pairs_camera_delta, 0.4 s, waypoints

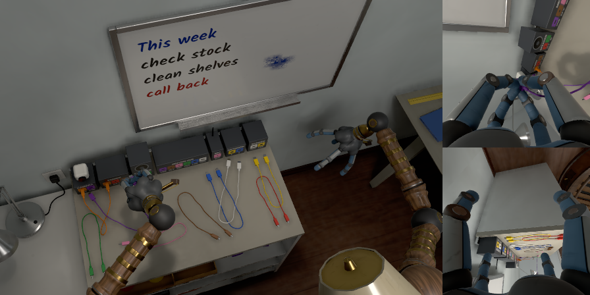R 461 28 1892, -53 45 71, -51 50 -70, 195, tips 0 -110 179, 109 0 179, 0 109 179, -109 0 179. L -314 117 1555, -47 -34 81, 79 25 56, 4, tips 0 18 177, 7 4 170, -3 -6 170, -19 -6 176. Base. Camera 1755, 4 -47 -88

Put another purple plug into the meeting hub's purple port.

R: position x=+0 y=+0 z=+0 rotation rx=+0.0 ry=+0.1 rz=+0.0 thumb thumb_x=+0 thumb_y=+0 thumb_z=+0 middle middle_x=+0 middle_y=+0 middle_z=+0 ring ring_x=+0 ring_y=+0 ring_z=+0 | L: position x=+5 y=-35 z=-67 rotation rx=+2.9 ry=+7.0 rz=+15.4 grip=-4 thumb thumb_x=+0 thumb_y=-17 thumb_z=-11 index index_x=-13 index_y=-4 index_z=-9 middle middle_x=+4 middle_y=+12 middle_z=-9 ring ring_x=+26 ring_y=+12 ring_z=-16 | base forward=+0 left=+0 turn_left=+0.0
